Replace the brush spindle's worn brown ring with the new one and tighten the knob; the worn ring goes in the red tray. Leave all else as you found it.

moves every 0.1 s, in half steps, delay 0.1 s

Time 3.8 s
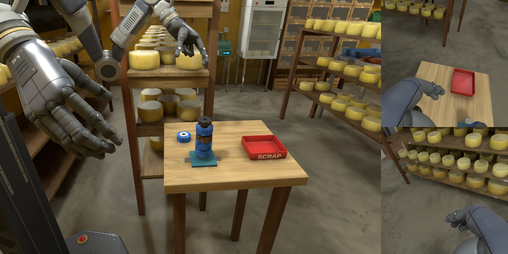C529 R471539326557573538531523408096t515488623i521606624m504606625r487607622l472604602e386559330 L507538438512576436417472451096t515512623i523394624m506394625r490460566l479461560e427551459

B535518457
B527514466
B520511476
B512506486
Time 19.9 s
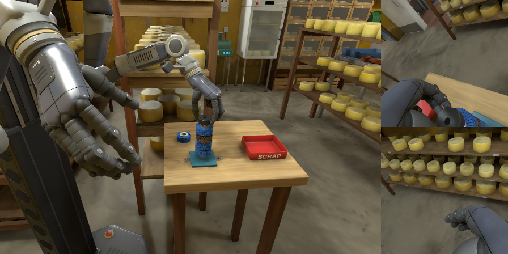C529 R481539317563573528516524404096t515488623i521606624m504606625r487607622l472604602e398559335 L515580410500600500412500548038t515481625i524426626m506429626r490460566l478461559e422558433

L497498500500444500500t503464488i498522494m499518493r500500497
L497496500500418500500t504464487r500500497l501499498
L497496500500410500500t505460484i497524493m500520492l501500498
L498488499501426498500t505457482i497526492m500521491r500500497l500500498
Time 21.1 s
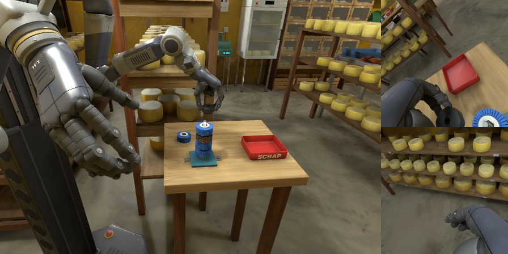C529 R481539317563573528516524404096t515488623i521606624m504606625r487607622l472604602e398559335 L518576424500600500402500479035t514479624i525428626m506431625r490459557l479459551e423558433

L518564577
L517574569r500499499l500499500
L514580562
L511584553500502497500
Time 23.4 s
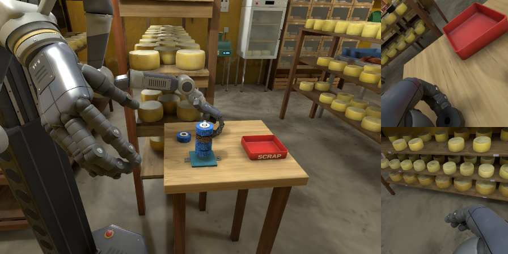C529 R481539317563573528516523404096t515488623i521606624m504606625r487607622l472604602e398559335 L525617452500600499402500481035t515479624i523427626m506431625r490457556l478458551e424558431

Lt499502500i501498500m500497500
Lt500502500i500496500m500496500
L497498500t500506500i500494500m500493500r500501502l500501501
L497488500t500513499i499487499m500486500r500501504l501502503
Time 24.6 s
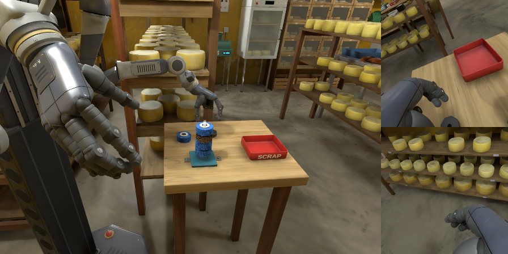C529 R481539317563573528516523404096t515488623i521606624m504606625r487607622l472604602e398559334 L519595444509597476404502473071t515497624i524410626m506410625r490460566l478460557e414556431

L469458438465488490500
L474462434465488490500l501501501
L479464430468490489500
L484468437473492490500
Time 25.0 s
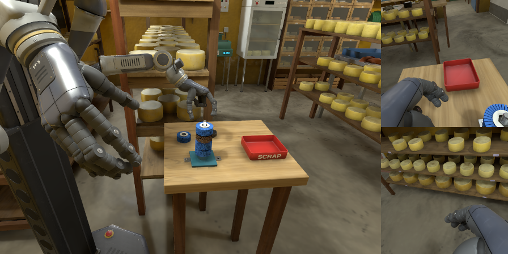C529 R481539317563573528516524404096t515488623i521606624m504606625r487607622l472604602e398559334 L513586429520586454407501463071t515496624i524410626m507410625r490460566l478460559e402551429

L491478451480494493500
L495486469488496496500
L498494486
hold
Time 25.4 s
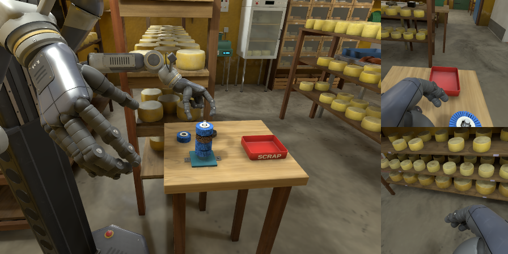C529 R481539317563573528516524404096t515488623i521606624m504606625r487607622l472604602e398559334 L511580417527577442409500458071t515496624i524410626m507410625r490460566l479461560e396548428

hold
hold
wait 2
L496498502
hold
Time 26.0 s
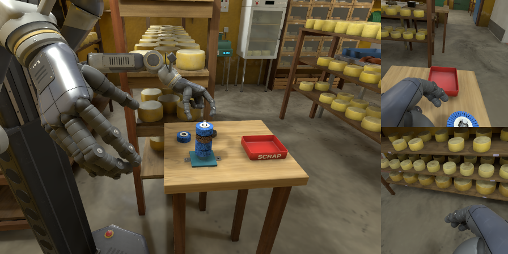C529 R481539317563573528516524404096t515488623i521606624m504606625r487607622l472604602e398559334 L511580417527577442409500458071t515496624i524410626m507410625r490460566l479461560e396548428

hold
hold
L504512488t500495500i500503500m500505500
L508526476
L509532474i500503500m500505500
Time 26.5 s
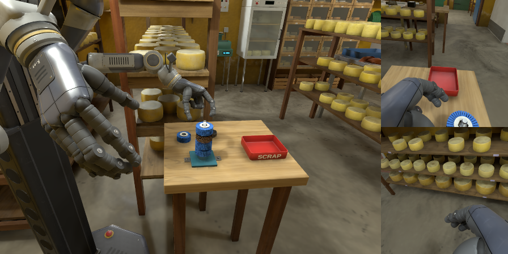C529 R481539317563573528516524404096t515488623i521606624m504606625r487607622l472604602e398559334 L511581416527577442409500458069t515495625i524410626m506411625r490460566l479461560e396548428

L508530476t500496500i500503500m500505500
L506522482500498500500t500496500i500503500m500505500
L504514491t500496500i500504500m500505500
L501506496t500496500i500504500m500505500
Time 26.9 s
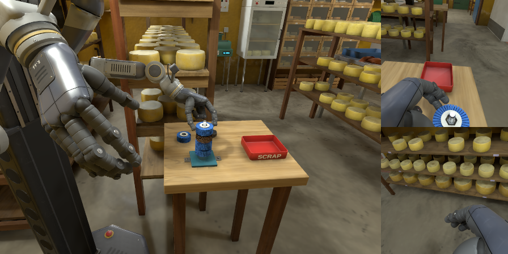C529 R481539317563573528516524404096t515488623i521606624m504606625r487607622l472604602e398559334 L513587411527577442409500458058t515490625i524415626m506418625r490460566l479461560e397549428

Lt500501500i500504500m500501500
Li500504500
Li500505500
Li500505500
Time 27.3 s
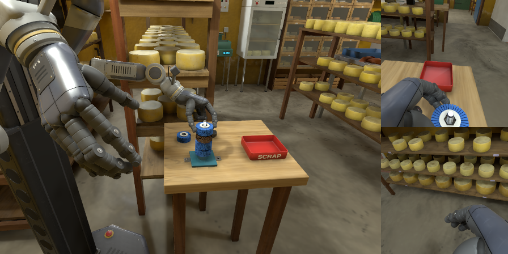C529 R481539317563573528516523404096t515488623i521606624m504606625r487607622l472604602e398559334 L514588410527577442409500458055t515489625i524419626m506420626r490460566l479461560e398549428

L498496499t500499500i500501500
L497482500t501481498i499509499m500509498r500500498l500500499
L497466500t502464492i498517496m499518495r500500497l500500497
L497454500t504453485i498524494m499523492l501500497
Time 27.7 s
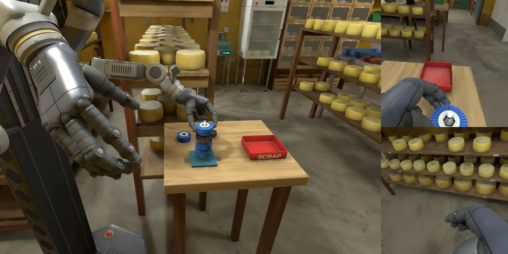C529 R481539317563573528516524404096t515488623i521606624m504606625r487607622l472604602e398559334 L514587410527577442409500458052t515488624i524422626m506420625r490460566l479461559e398549428

L498448503r500500497
L503454510t505453484i498525494m500525492r500500497l501499497
L509468519
L522480538500496500500r500500497l500500498
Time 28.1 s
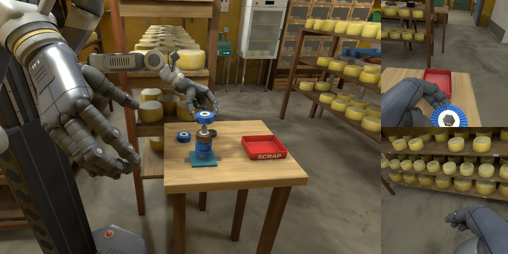C529 R481539317563573528516524404096t515488623i521606624m504606625r487607622l472604602e398559334 L514577411527577442409500458049t515486624i525423625m506421625r490460562l479461556e399549428

L535488557500494500500m499524492r500500497l500500498
L544502572500492500500
L550514578500490500500
L553528577500490500500t505453483r500499498l500499498
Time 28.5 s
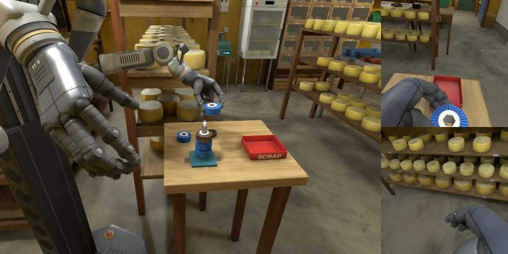C529 R481539317563573528516524404096t515488623i521606624m504606625r487607622l472604602e398559334 L522575422529577443411500454049t515486625i525423625m507422625r490460559l479460553e408554428

L552538575500490500500
L547546571500490500500
L545552567500488500500r499499499l500499499
L543558563501488498500
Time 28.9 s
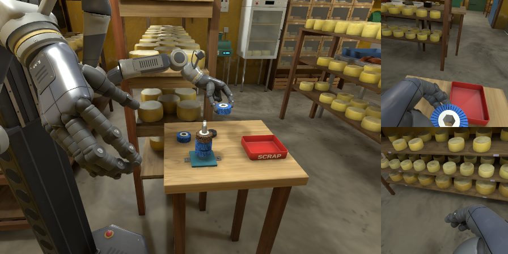C529 R481539317563573528516524404096t515488623i521606624m504606625r487607622l472604602e398559334 L534583439533577445415499448049t515486625i525423625m507422625r490459557l478459551e421557430

L543562560501488498500
L541566557500490500500t506453483i496525493r500498499
L540570554500490500500
L536570549501490498500
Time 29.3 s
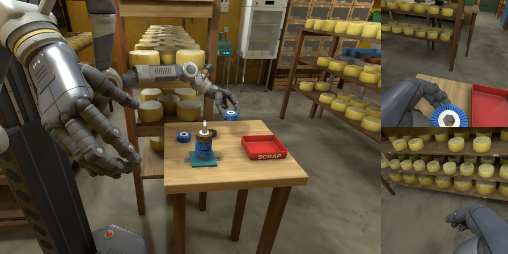C529 R481539317563573528516523404096t515488623i521606624m504606625r487607622l472604602e398559334 L544597452537577448419499441049t515486625i525423625m507422625r490458556l478458551e432559433

L531566542503490500500
L522554531
L513542519500496500500
L503532510500496500500
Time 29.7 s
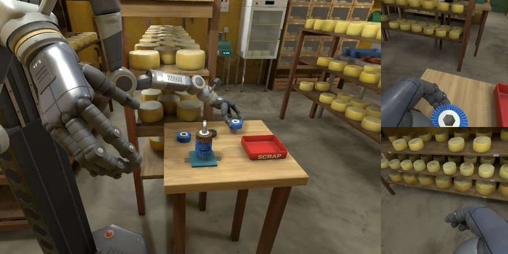C529 R481539317563573528516523404096t515488623i521606624m504606625r487607622l472604602e398559334 L552611461540577450423499437049t516486625i524422625m506422625r490457556l478458550e442558436

L499524502
L498514499
hold
hold
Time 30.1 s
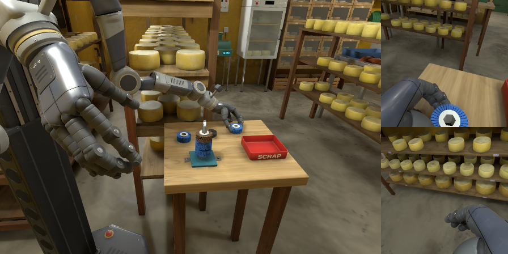C529 R481539317563573528516523404096t515488623i521606624m504606625r487607622l472604602e398559334 L553617463541577451424499435049t517486625i524422625m506422625r490457556l478458550e444558437

Lt502453483
Lt501464490i498519496m499518495
L497500498t500487498i499507499m500506499
L497498498t500501500i500499500m500499500
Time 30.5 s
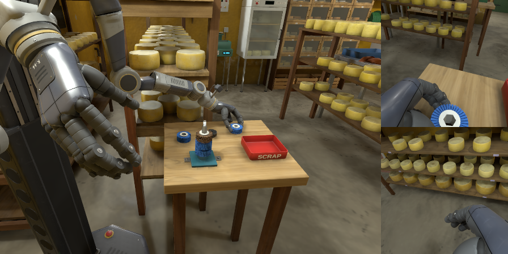C529 R481539317563573528516524404096t515488623i521606624m504606625r487607622l472604602e398559334 L553617463541577451424499435049t517487625i524422625m506422625r490457556l478458550e444558437

Lt500502500i500498500m501498500
Lt500502500i500497500m500497500
Lt500503500i500496500m500496500
L498494499t499510499i500489500m500488500r500502504l500501503
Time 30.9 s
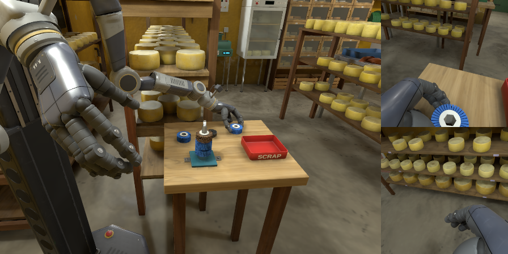C529 R481539317563573528516523404096t515488623i521606624m504606625r487607622l472604602e398559334 L552617463541577451424499435056t517490624i524419625m506419625r490457556l478458550e444558437

L497480500t499508500m500490500r500501503
L496466499t498505500i500495500m500495500r500502507l501502506
L487454493502502501500t499500500i500499500r500501504l501501503
L476448482503504502500
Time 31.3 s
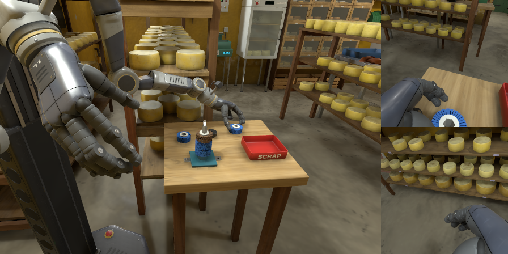C529 R481539317563573528516523404096t515488623i521606624m504606625r487607622l472604602e398559334 L552612462541577451424499435073t516498624i524410626m506409625r490459561l478460555e443558437

L459440471503506502500t500498500r500500502l500500502
L448436460505506504500r500501503
L441438448506506505500r500500502
L439444441506508505500r500500502l500500502
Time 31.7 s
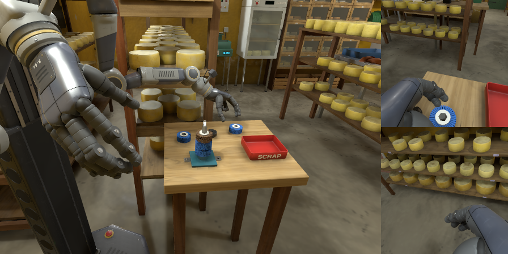C529 R481539317563573528516523404096t515488623i521606624m504606625r487607622l472604602e398559334 L543599455537580453421500438071t515497624i524410626m506410625r490460564l478461558e433559433

L438452435506510505500
L438458433506510505500
L440466429506508505500l501500501e437484481
L441472425506508505500
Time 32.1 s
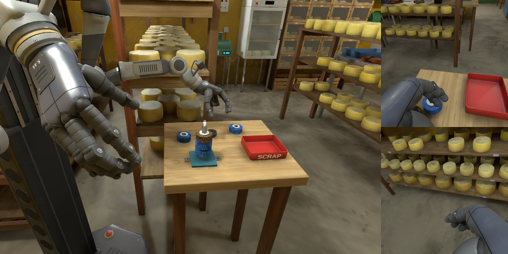C529 R481539317563573528516523404096t515488623i521606624m504606625r487607622l472604602e398559334 L529589441531584455418500443071t516496624i524410626m506410625r490460566l478461559e418557430

L443480422506508505500
L445486419506508505500
L453494422504508505500
L460502432502506504500
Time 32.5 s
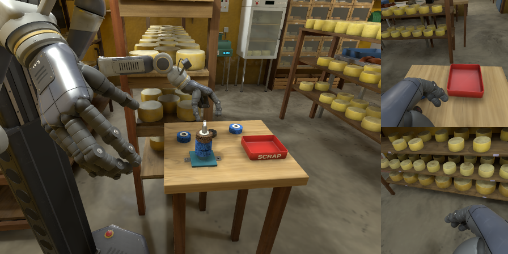C529 R481539317563573528516524404096t515488623i521606624m504606625r487607622l472604602e398559334 L517585424526587458415500448071t516496624i524410626m506410625r490460566l479461560e404552427

L473508448503504502500
L485508467
L493506483
hold
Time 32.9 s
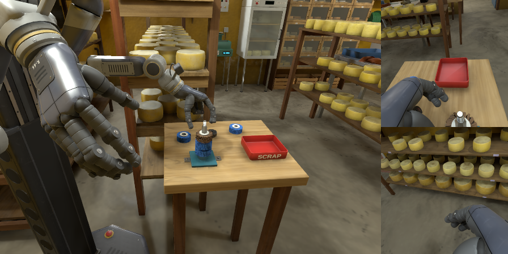C529 R481539317563573528516524404096t515488623i521606624m504606625r487607622l472604602e398559334 L512587414524588459414500450071t516496624i524410626m506410625r490460566l479461560e399549427

hold
hold
L501514496500502500500t499494500i500504500m500505500
L504526491
L507530487i500504500m500505500
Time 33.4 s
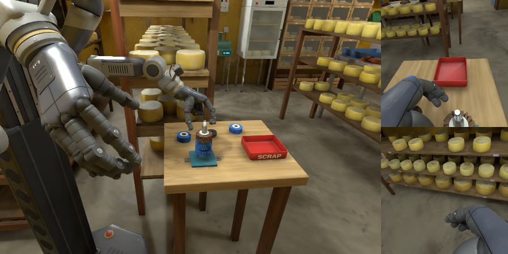C529 R481539317563573528516524404096t515488623i521606624m504606625r487607622l472604602e398559334 L512588413523588459413500450069t515495624i524411626m506411625r490460566l479461560e399549427

L507530487t500495500i500504500m500505500
L504522491500500500500t500496500i500504500m500505500
L501512496t500496500i500505500m500505500
L500504497t500496500i500505500m500505500
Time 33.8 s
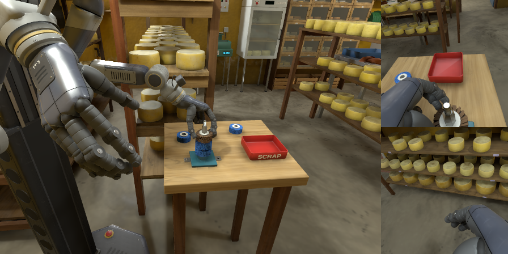C529 R481539317563573528516524404096t515488623i521606624m504606625r487607622l472604602e398559334 L514594410523588459413500451056t515488624i524416626m506418625r490460566l479461560e400550427

Lt500501500i500505500m500505500
Li500505500m500499500
Lt502483498i499507499m500507498r500500499l500500499
Lt503464492i498515497m500515495r500500497l500500497
L497498500t505452484i498522495m499522493
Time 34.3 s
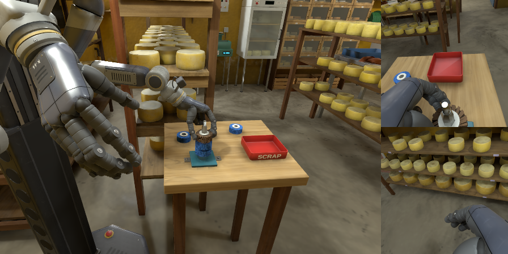C529 R481539317563573528516524404096t515488623i521606624m504606625r487607622l472604602e398559334 L514595410523588459413500450052t515488624i524421626m506421625r490460566l479461560e401550427

L497482500r500500497l501500497
L499462502t505453483i498525494m500524492r500500497l501499498
L499448502l501499498
L500440500t505454483m500524493r500500497l500500498
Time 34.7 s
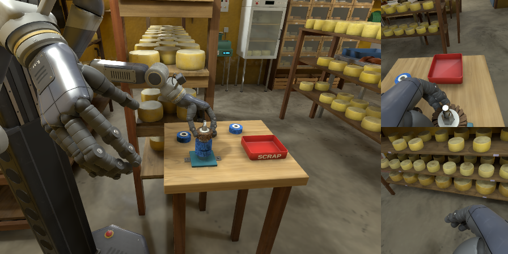C529 R481539317563573528516524404096t515488623i521606624m504606625r487607622l472604602e398559334 L514591410523588459413500450048t515485624i524421625m506422625r490460562l479460556e400550427

L500438500
L502442501r500499497l500500498
L509456504
L526470509
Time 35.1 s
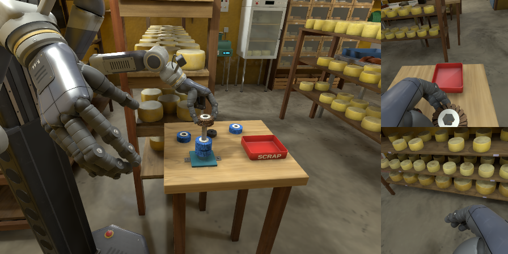C529 R481539317563573528516524404096t515488623i521606624m504606625r487607622l472604602e398559334 L514578410523588459413500450048t514485624i525421625m507422625r490460559l479460554e403552428

L553482516500498500500m499524492r499499498l500499498
L574492521500496500500
L588504524500494500500
L596514525500492500500t506454483r500498499l500499499
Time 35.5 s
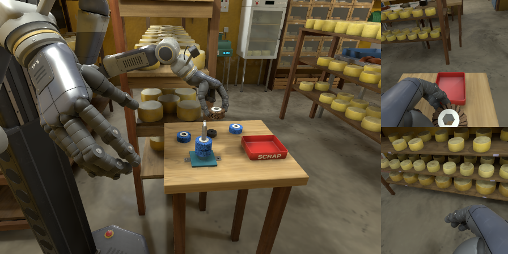C529 R481539317563573528516524404096t515488623i521606624m504606625r487607622l472604602e398559334 L525574413524588460414500449048t514485624i525421625m506422625r490459556l478459551e417556431

L595526522500492500500
L592536520500494500500
L586546518500494497500
L583554515500492497500
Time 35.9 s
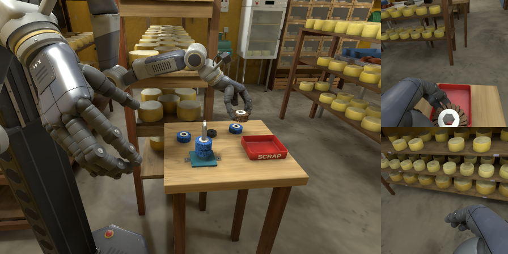C529 R481539317563573528516523404096t515488623i521606624m504606625r487607622l472604602e398559334 L546580418524589461417499445048t515485624i525421625m506422625r490457556l478458551e437559437

L578564512501492498500
L572568510501492498500
L559568508e555486513
L544562504498496499500e546486511
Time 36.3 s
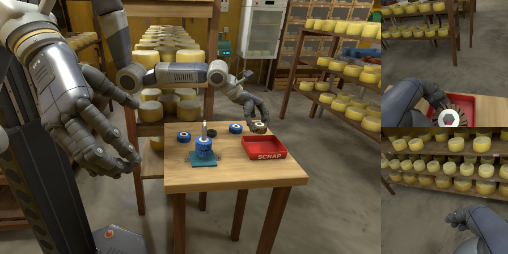C529 R481539317563573528516523404096t515488623i521606624m504606625r487607622l472604602e398559335 L564593421527589462420499440048t515485624i525421625m506422625r490457556l478458551e452556440

L525548503500496500500
L510532500501498498500
L501516498
hold
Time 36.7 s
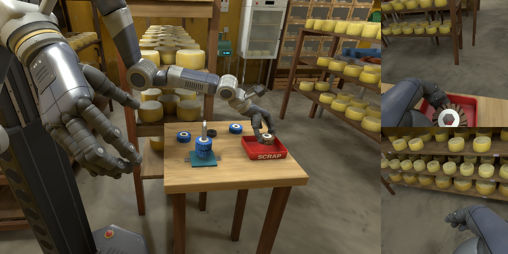C529 R481539317563573528516523404096t515488623i521606624m504606625r487607622l472604602e398559335 L572604421528588463421499439048t515485624i525421625m506422625r490457556l478458551e459554442

hold
L497498500
L497500500
L497512500502498501500
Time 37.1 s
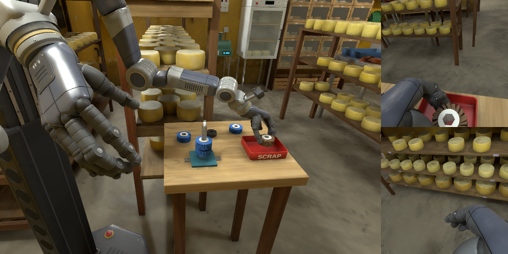C529 R481539317563573528516524404096t515488623i521606624m504606625r487607622l472604602e398559335 L572605421528588463421500439048t515485624i525421625m506422625r490457556l478458551e459554441

L497524500502498504500
L497532500
L497536500
L497530500
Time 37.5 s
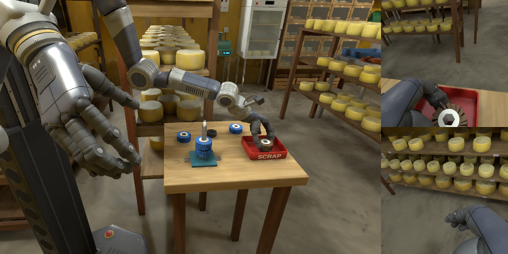C529 R481539317563573528516523404096t515488623i521606624m504606625r487607622l472604602e398559335 L571611421527589464422499438048t515485624i525421625m506422625r490457556l478458551e460554441

L497520500
L497510500
hold
hold
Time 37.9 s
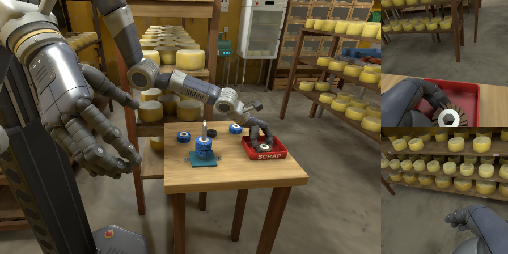C529 R481539317563573528516523404096t515488623i521606624m504606625r487607622l472604602e398559335 L571615421527589464422499438048t515485624i525421625m506422625r490457556l478458551e461553441

hold
hold
Le499502484
Le498502476
L498498499e498502476
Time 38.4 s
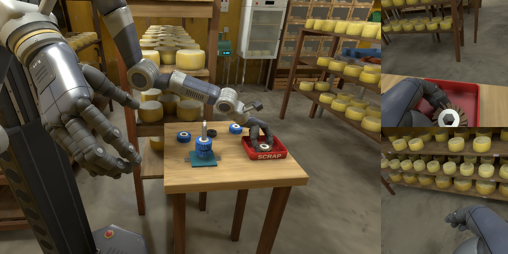C529 R481539317563573528516523404096t515488623i521606624m504606625r487607622l472604602e398559335 L571615421527589464422499438048t515485624i525421625m506422625r490457556l478458551e461554439

Lt505458487i497523495m499521493e500502480
Lt502480497i498510499m500510498
Lt500501500i500499500m501500500
Lt500501500i501498500m500498500
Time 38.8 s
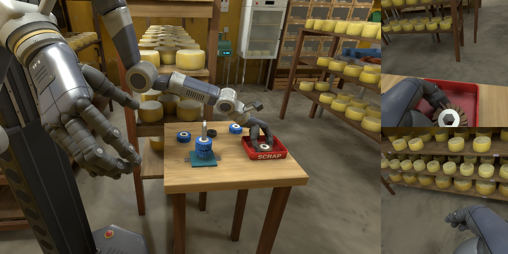C529 R481539317563573528516524404096t515488623i521606624m504606625r487607622l472604602e398559335 L571615421527589464421499438049t515486625i524421625m506422625r490457556l478458551e460554435

L497498500t500502500i501497500m500497500
L497496500t500502499i500496500m500496500
Lt500510499i500491500m500491500r500501502l500501501
L495486504t500513499i499487500m500487500r500502506l501502505
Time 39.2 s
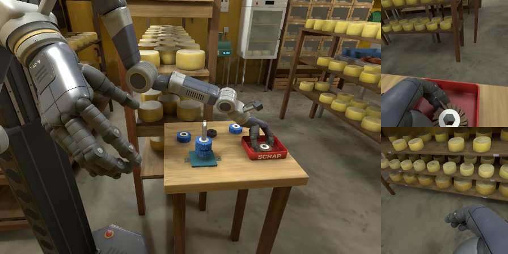C529 R481539317563573528516523404096t515488623i521606624m504606625r487607622l472604602e398559335 L571615421527589464422499438057t515489624i525417626m506418625r490457556l478458551e460554435

L490472510t500509500i499492500m500491500r500501504l500502504
L477460518498500499500m500496500r500503504l501501506
L462452522t500500501i500501500r500502504
L442454525497500498500i500501500l501501504
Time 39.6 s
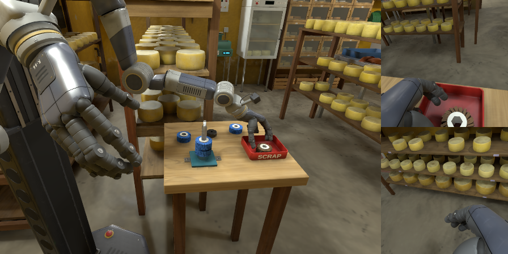C529 R481539317563573528516524404096t515488623i521606624m504606625r487607622l472604602e398559335 L568609424528589464422499438078t515500624i524407626m506407625r490460561l478460556e456555436

L422460525495502496500t500499500l500500502
L408470528494502495500r500500502l500500501
L404480527494502495500
L404488527494504495500r500499501
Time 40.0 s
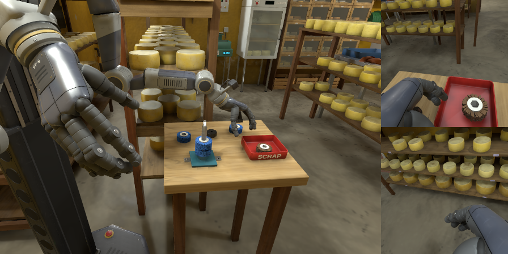C529 R481539317563573528516524404096t515488623i521606624m504606625r487607622l472604602e398559335 L551601430530587460421499439076t515499624i524408626m506407625r490461565l478461559e438559436

L403494528494504495500r500499501
L403500528494502495500
L403504528494502495500
L403508528494502495500
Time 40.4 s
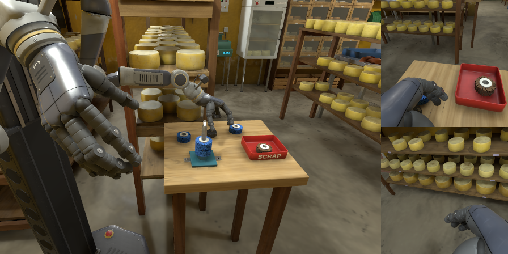C529 R481539317563573528516524404096t515488623i521606624m504606625r487607622l472604602e398559334 L530600436532584456420499440076t515499624i524408626m506407625r490460566l479461559e417557430

L403512528494504495500
L405518530494504495500
L406520531494504495500
L414522529494502495500
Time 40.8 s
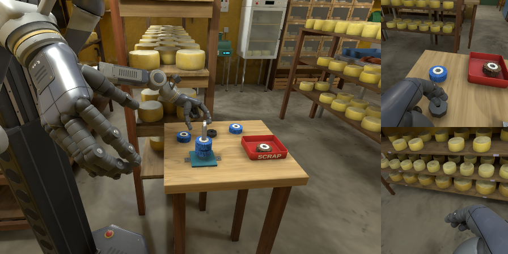C529 R481539317563573528516524404096t515488623i521606624m504606625r487607622l472604602e398559334 L509603442534580451419499442076t515499624i524408626m506407625r490460566l479461559e399550427

L424524527496502495500
L439520523
L458514517498500499500
L477508508
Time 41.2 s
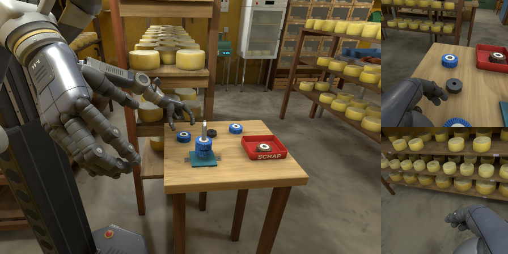C529 R481539317563573528516523404096t515488623i521606624m504606625r487607622l472604602e398559334 L494607448535578449418500443076t515499624i524408626m506407625r490460566l479461559e387542431

L492504501498500499500
hold
hold
hold
hold
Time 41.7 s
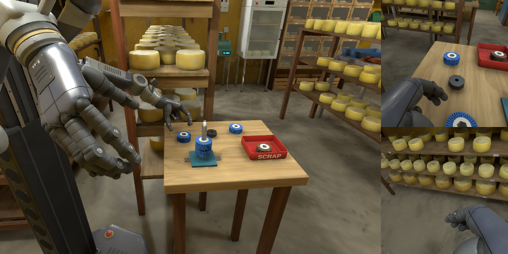C529 R481539317563573528516523404096t515488623i521606624m504606625r487607622l472604602e398559334 L492608449536578448418500443076t515499624i524408626m506407625r490460566l479461559e386541432

hold
hold
L501500498
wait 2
L497498500
Le491492526
